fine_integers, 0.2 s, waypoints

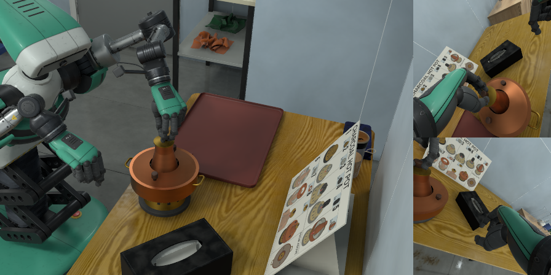R 563 -245 223, 11 4 -99, 99 8 11, 11, tips 15 28 124, 15 66 125, 6 43 74, -10 41 66, -21 39 60. L 615 -10 233, 2 -5 -100, -88 48 -4, 9, tips 16 -32 124, 24 -56 126, 6 -56 125, -10 -43 56, -22 -42 51. Base. Camera 1221 -914 1017, -38 72 -59, 87 50 5
56322,-24507,22319,20849,22703,1528,1105,1540,2844,12420,1510,6571,12543,649,4326,7376,-973,4058,6566,-2107,3891,5960,61521,-966,23330,16028,-26936,860,888,1601,-3174,12395,2391,-5553,12551,637,-5571,12511,-999,-4258,5608,-2172,-4153,5118,0,0,0

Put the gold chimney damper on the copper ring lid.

56307,-24491,22331,20846,22702,1527,1106,1539,2770,12421,1463,6510,12535,641,4378,7345,-981,4031,6525,-2080,3883,5964,61608,-933,23107,16029,-26930,867,0,1733,-4267,12047,2196,-4844,12266,617,-5063,12263,-1046,-4211,5647,-2107,-4066,5200,4,-17,3
